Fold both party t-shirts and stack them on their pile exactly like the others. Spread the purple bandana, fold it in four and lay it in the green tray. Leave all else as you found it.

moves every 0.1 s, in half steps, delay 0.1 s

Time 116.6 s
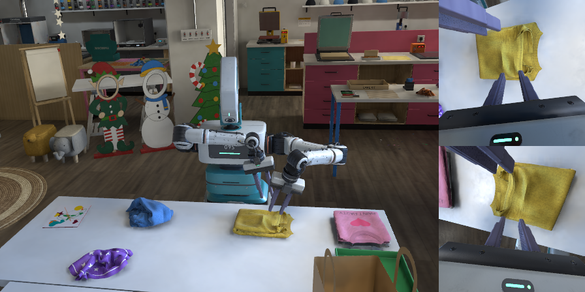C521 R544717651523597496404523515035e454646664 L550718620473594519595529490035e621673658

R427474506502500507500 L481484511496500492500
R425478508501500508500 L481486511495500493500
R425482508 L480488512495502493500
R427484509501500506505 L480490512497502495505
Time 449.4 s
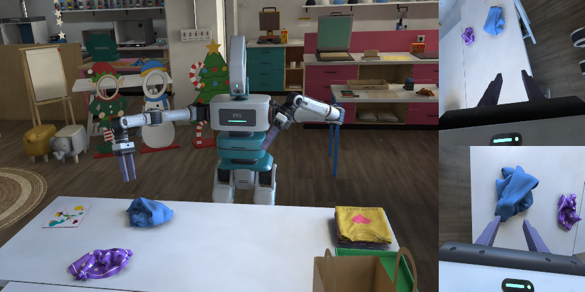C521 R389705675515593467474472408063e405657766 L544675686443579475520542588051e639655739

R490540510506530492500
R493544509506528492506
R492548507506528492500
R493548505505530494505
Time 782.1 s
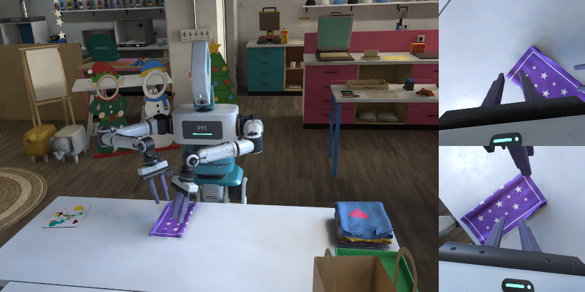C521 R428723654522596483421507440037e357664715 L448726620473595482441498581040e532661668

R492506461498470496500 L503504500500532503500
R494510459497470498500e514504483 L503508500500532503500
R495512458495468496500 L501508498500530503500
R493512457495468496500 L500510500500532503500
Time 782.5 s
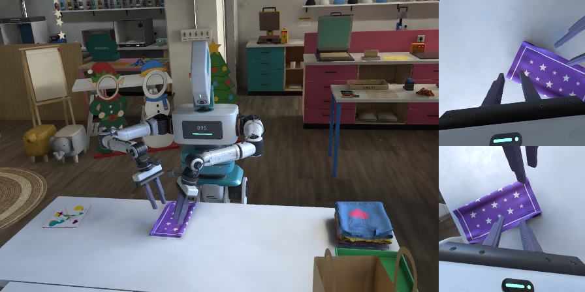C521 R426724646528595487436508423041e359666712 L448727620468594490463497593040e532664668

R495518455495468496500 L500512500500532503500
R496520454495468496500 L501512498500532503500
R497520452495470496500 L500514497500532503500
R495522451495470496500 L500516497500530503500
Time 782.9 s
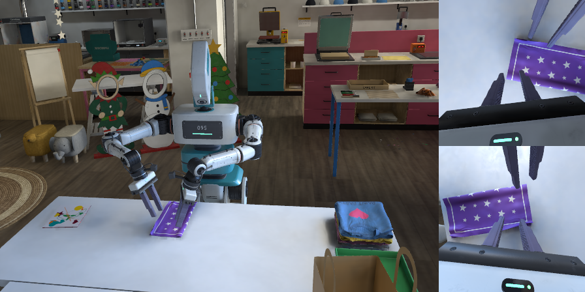C521 R425728636534594492458508410041e365669706 L449730620465594499486495599040e530668668

R494522452497472498500 L500514497500528503500
R495520458496474499500 L500512497500526503500
R497516468496480499500 L497510498500520500500
R496512476496486499500 L498508499500514500500
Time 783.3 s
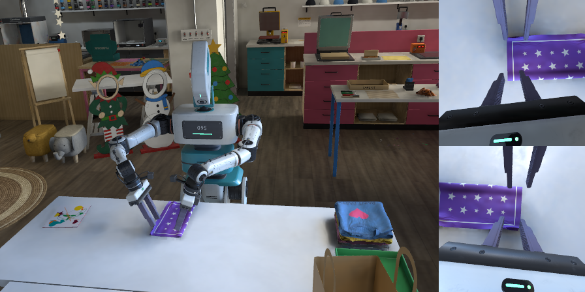C521 R424732626537593498479507403041e376672698 L448733619463593508508495600040e524671669

R497506488
L501502498500502500500
hold
R498500499500500500500
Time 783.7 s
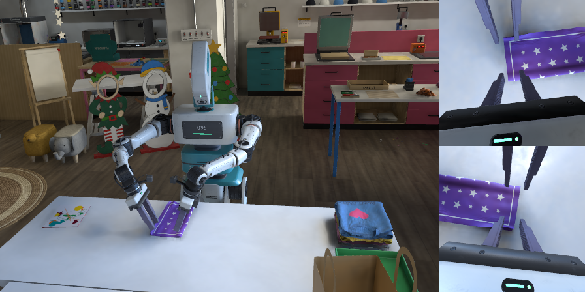C521 R424734622538593499485505401041e380672696 L448734619464593511515494599040e520671670

hold
hold
hold
hold
R499498502
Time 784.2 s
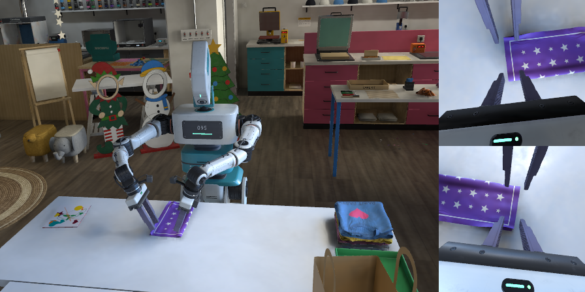C521 R424734622538593499485505401041e380672696 L448734619464593511515495599040e520671670

hold
hold
hold
R497506500501500506500 L500504500498500499500
R496512502503500510500 L500510503500500497503
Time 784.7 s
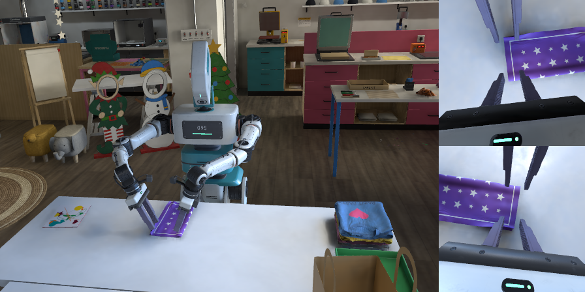C521 R423734622538593499485505401041e380672696 L448734619464593511515495599040e520671670

R495520503503500515500 L500520503501500496500
R493526502502500517500 L500526503499500494500
R496528502501498511500 L499528502
R499528502 L500528500
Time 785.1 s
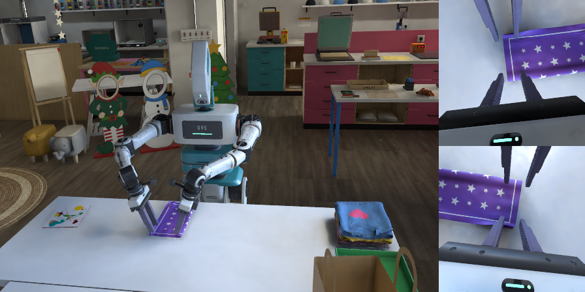C521 R422738623528596501485505401041e383672695 L448738619467594510515495599043e518672670

R500522500e502504501 L501522498
R500514500e500498500 L500514500
R500508500
L500502500
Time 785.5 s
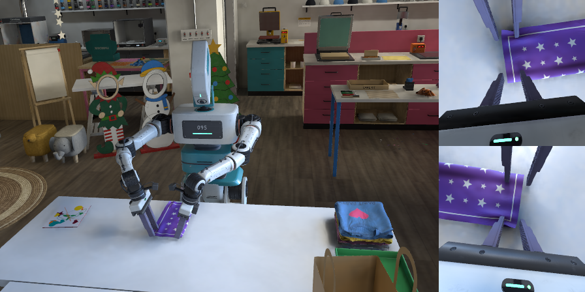C521 R422743623526596501485506401041e384673694 L448743619467594510515495599043e518674671

hold
hold
hold
R500502500 L497502500
R500504500 L497504500
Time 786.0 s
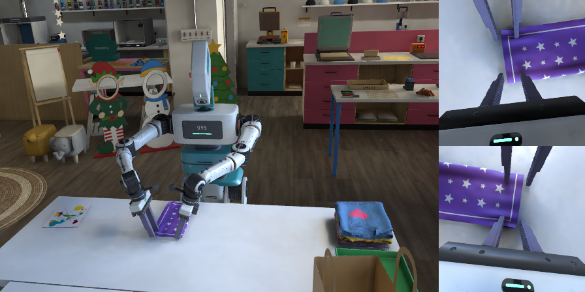C521 R422743623527596501485505401041e384673694 L448743619467594510515495599043e518675671

L499506502
R503502500 L499506502
R503504500 L497506500
L497508500
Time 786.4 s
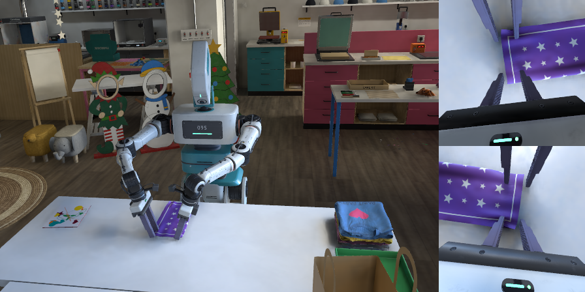C521 R422744623527596501485505401041e384673694 L448744619467594510515495599042e517675671

R500504500
R500504500500500500497 L497508500500500500496
R500504503 L499508502
R500504503500500500493 L499506504502502501492
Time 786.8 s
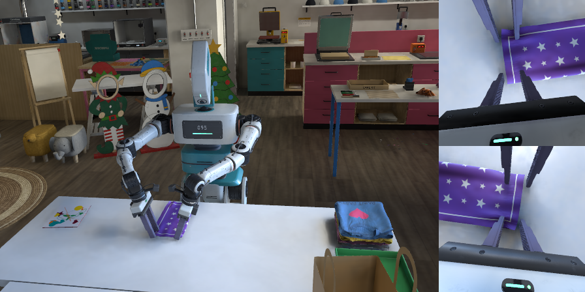C521 R423744623526596501485505401041e384674694 L448744619467594509515495599042e517675671

R500504503 L498506506
R499504504500500500489 L499506507502500501494
R499504504 L499506507
R501506506500500500495 L501506506501500498496
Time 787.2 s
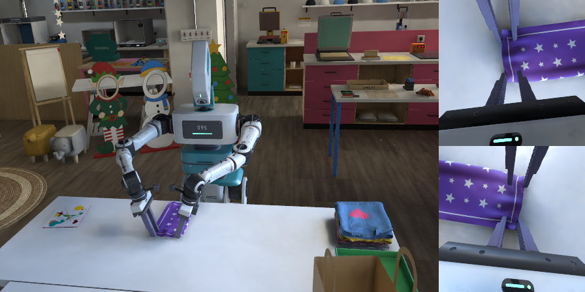C521 R423744624526596501485505401029e383674695 L448744620466594510515495599029e518676671

L501508506
R500506503500500500496 L501508506500500500496
R501506506 L501508506
R501508506502500501496 L501508506500500500496
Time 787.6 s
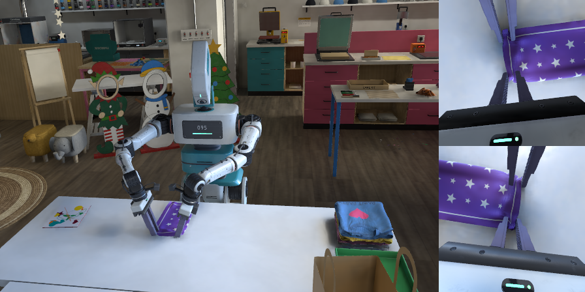C521 R423744625526596501485505401021e382674695 L448744621467594510515495599020e520676671

R501508506 L501508506
R499506504500502500495 L502508504501500498496
R499506504 L502508507
R499508504500500500494 L502510507500500500494
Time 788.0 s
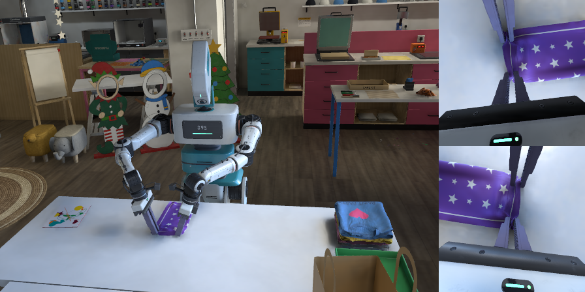C521 R423744626526596500485505401012e381674696 L448744622467594510515495599013e521676670

R501508508502500501494 L502510507500500500494
R500506510 L504510508501500498495
L502510507501500498495
R498508503
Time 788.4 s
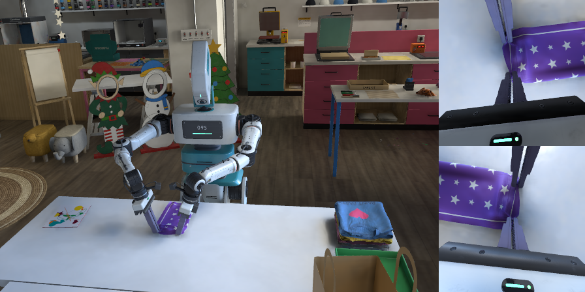C521 R424744627526597500485505401005e379674697 L448744623466594509515495599006e523676670

hold
hold
L503512502501502498490
hold
L503512502501500498500
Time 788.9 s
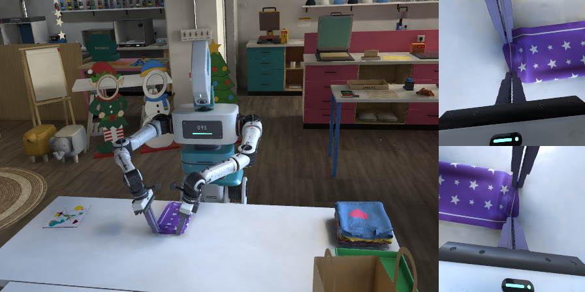C521 R424744627526597500485505401005e379674697 L448744624466594509515495599004e524676670

hold
R499506502 L503510502
R498500503 L503504502
R498492503500500500500 L505496504500500497500
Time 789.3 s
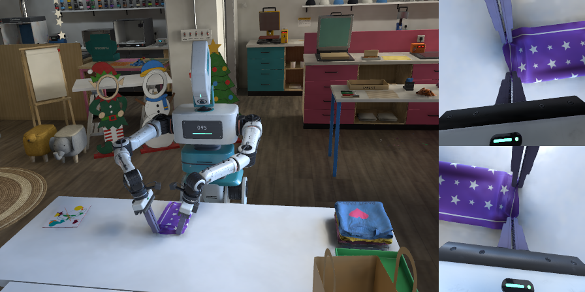C521 R424744628526597501485505401004e379674697 L448744624466594510515495599004e524676670

R498480506 L505484507
R498470509497500500500 L505472509498500499500
R500466513 L506466515496500499500
R500466520496498502500 L505466519494500501500
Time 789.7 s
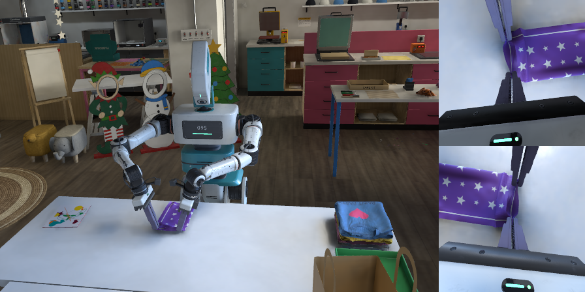C521 R423739629526597499485503401004e376672698 L449739625467594508515496599004e527675669

R500468523494500501500 L507468521494500501500
R500468526496500499500 L507468523
R499468527497500500500 L506468525497500500500
R501470528496500502500 L506468528497500500500
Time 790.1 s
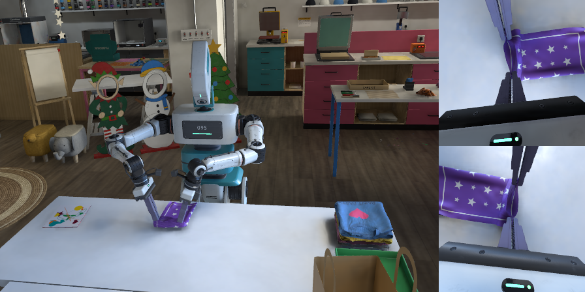C521 R424732634526596496485500401004e370670702 L450732631467594505515500599004e534672668

R502472530496500502500 L506470528496500499500
R502474530497500500500 L505474529496502499500e523480500
R503478532497500500500e478484518 L505478532496502499500
R503482535496500502500 L506482535496500502500
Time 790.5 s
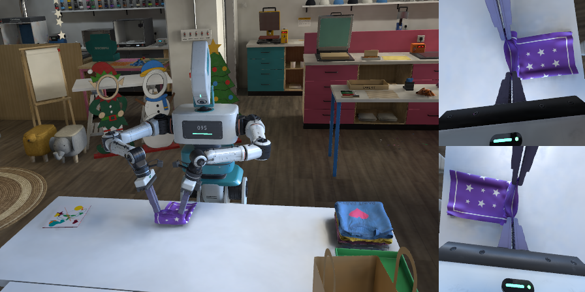C521 R425726641526596492485496401004e365667707 L451726637466594501515504599004e540668668

R504486536496500502500 L507486536496500502500
R506488538496500502500 L506488538496500499500
R505492539496500502500 L506490538496500499500
R504494541496500499500 L506494541496500499500
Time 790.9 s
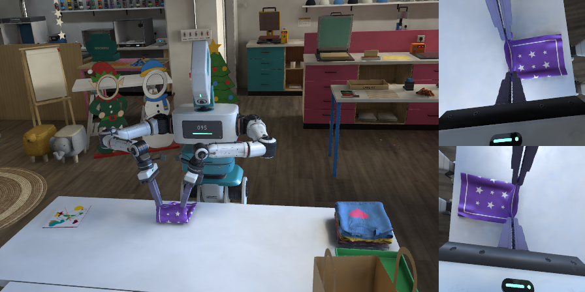C521 R426723649524596488485492401004e360665711 L452723645466594497515508599004e546666669

R505498539496500499500 L506500541494500501500
R503504538496500502500 L506504538494502501500
R504510534496500502500 L507510533494502501500
R505514529496500502500 L505512529
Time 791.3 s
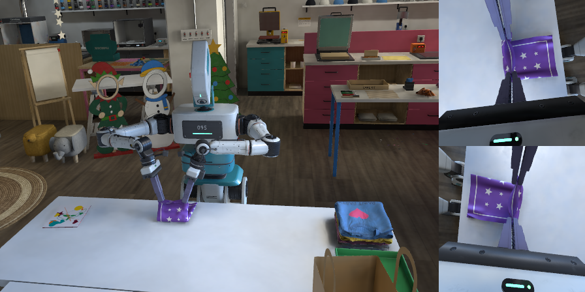C521 R427722658524596484485488402004e355665717 L453723654465593493515513598004e551666670

R502512524497500500500 L503512522497500500500
R500508516497498500500 L503508515497500500500
R501504508 L501504508
R500502503 Le498490499
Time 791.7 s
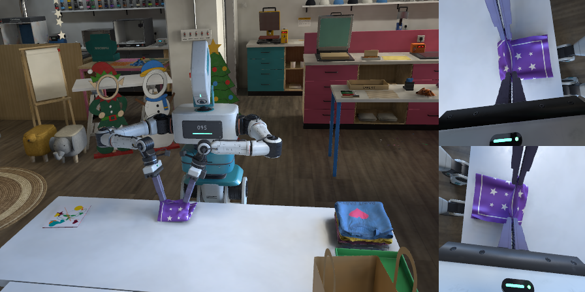C521 R428725662524595482486485402004e353666720 L454725658464593491515515598004e553667670

Re498492499
hold
hold
hold
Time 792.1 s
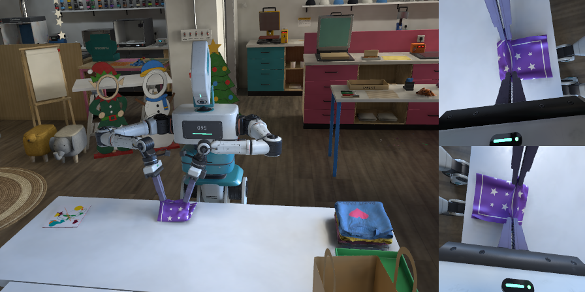C521 R428725662524595482486485402004e353665720 L454725658465593491515515598004e553665670

R498498499 L501496498
R500494497 L502492497
R499490494 L502486494
R498488493502500501500 L501484493
R498484493 L498480493
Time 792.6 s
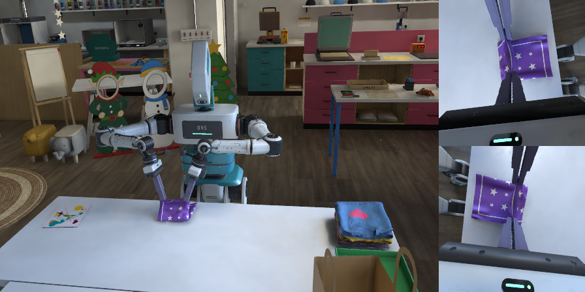C521 R428724662524595482486485402004e353665720 L454723658464593491515515598004e553665670

R498482493503502500500 L499478494503500500500
R498480496 L501478493
R499480494503500500500 L501478493
R499480494 L501478496
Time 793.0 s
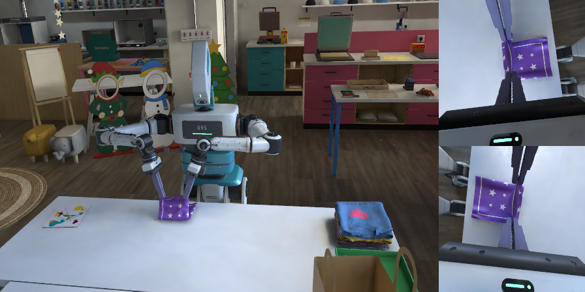C521 R428720660524596483485487402004e354663719 L454719656464593493515514598004e552663670

R498482496502500501500 L501482496503498500500
R497486498 L500486497
R498492499 L500490497
R498496499
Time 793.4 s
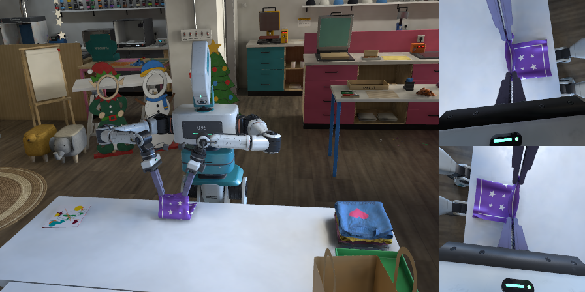C521 R428716659524596485485488402004e355662718 L454715655464593494514512598004e551661670

hold
hold
hold
R501502506 L502502504
R501506511499500502500 L503504510497500500500
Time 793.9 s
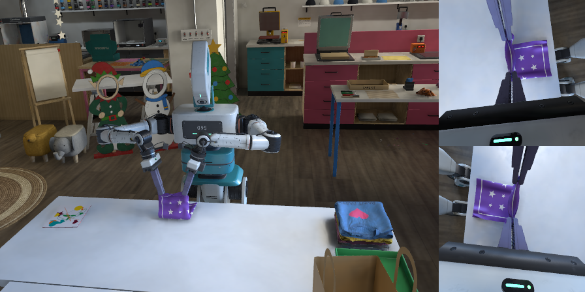C521 R428715659524596485485488402004e355662718 L454714655464593493514512598004e551661670

R500510516496500502500 L504508518494500501500
R501512521494500501500 L504512521494500501500
R503514525494500501500 L504514524494500501500
R502518527494500501500 L505516527493500499500
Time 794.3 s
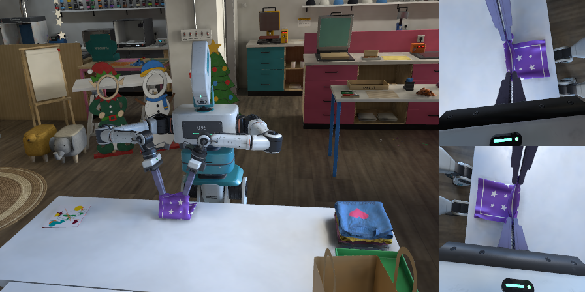C521 R428717662524595482485485402004e353663720 L454716659464593490514516598004e553662670

R503518528493500502500 L505518527493500499500
R502518527493500502500 L505520527494502501500
R503520525494500501500 L506520525494502501500
R503522525494500501500 L504520524494500501500
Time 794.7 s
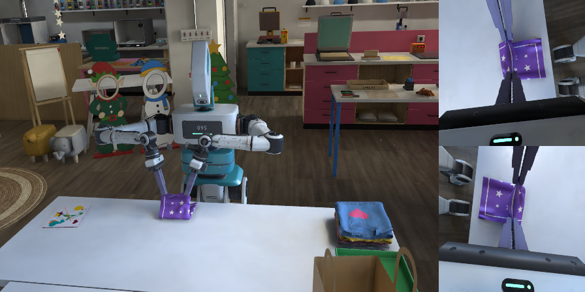C521 R429721668523595477485480403004e350664724 L455720664463592486515521597004e555663671

R503522525494500501500 L504522524494500501500
R503522522494500501500 L504522524494500501500
R501524521496500502500 L503524522494500501500
R501526521496500502500 L502526520496500499500
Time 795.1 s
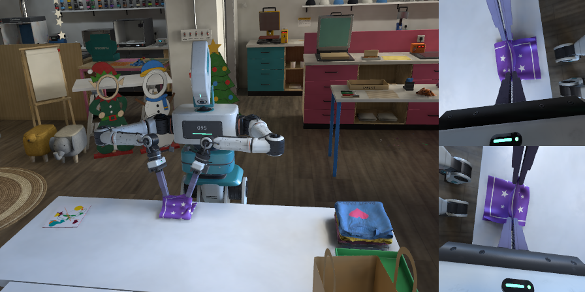C521 R430725674523593472486475404004e348667727 L456725670462591482514525596004e556665671

R501528518 L504526518496500499500
R502530517497500500500 L504528518e497510500
R502530514 L502530514497500500500e497512500
R501532511497500500500 L503532510497500500500e497516500
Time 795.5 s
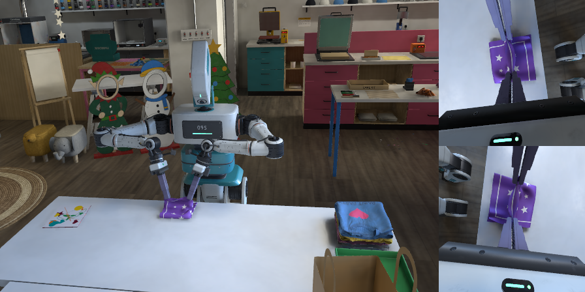C521 R430732678522593470486473405004e347669730 L456731674462590479514528595004e555668671

R499532507499500502500e499512502 L502532507e500516500
R501524506 L502524504
R499518504 L502518504
R498516503 L502516501
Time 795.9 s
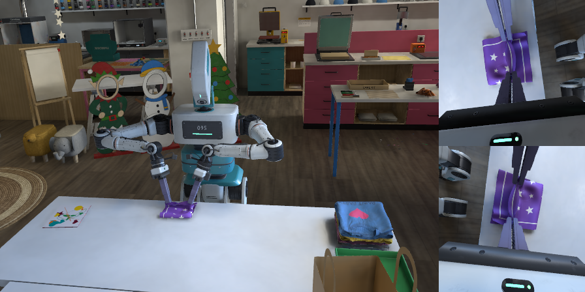C521 R431738680522592469486471405004e347671730 L457737676462590478514529595004e555671671

R497510500
hold
R500500500
hold
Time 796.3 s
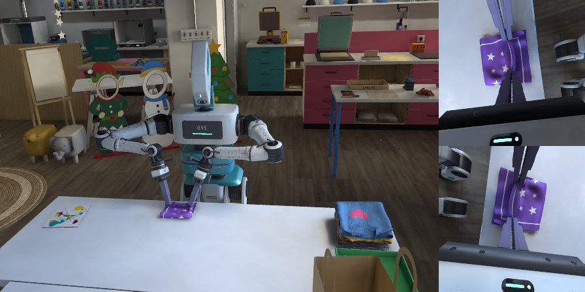C521 R431740680522593469486472405004e347672731 L457739676462590478514529595004e555673671

R499500502 L502500501
R499500507503500500500 L503500510503500500500
R500500516507500501500 L503500515506500499500
L503500510504500498500
L502500504
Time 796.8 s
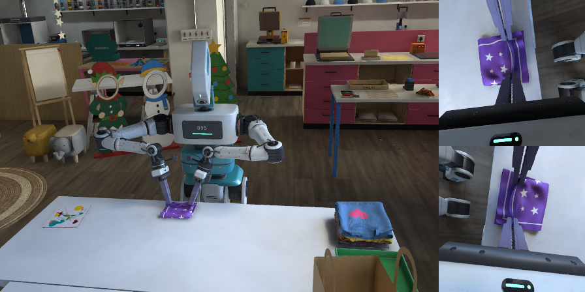C521 R431740682522593472486474404004e347672730 L457739678462590480514527595004e555673671

R499500502
hold
R500500500500500500520 L500500500500500500520
hold
hold
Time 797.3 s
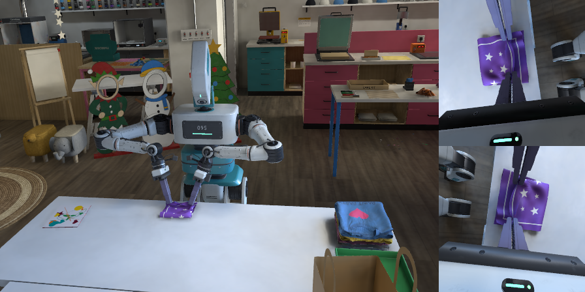C521 R431740682522593472486474404004e347672730 L457740678463591481515526595004e554673671

hold
hold
R500500500
hold
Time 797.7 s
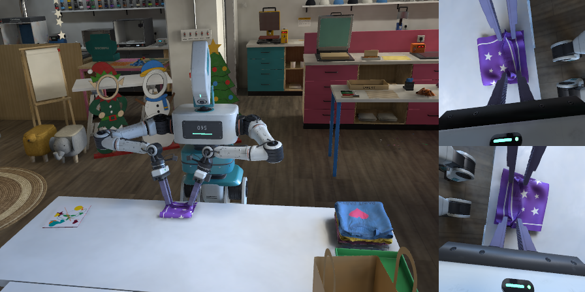C521 R431740682522593472486474404024e347672730 L457740678463591481515526595024e555673671

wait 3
L502500501
R501502506503500500500 L501500506503500500500
R501502511506500499500 L501502511506500499500
R502502520508500499500 L504502518508500499500
R503502525508500499500 L503502525508500499500
